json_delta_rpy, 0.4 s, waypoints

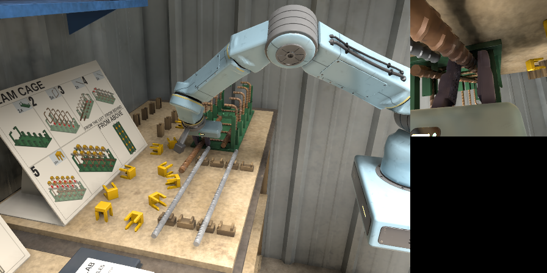R 643 -50 42, -1 -51 -86, 100 -2 0, 23. Base. Camera 376 880 468, 24 -89 -39, -97 -26 0

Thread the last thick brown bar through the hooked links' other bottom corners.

{"arm": {"position": {"x": -0.2, "y": 4.6, "z": 26.5}}}
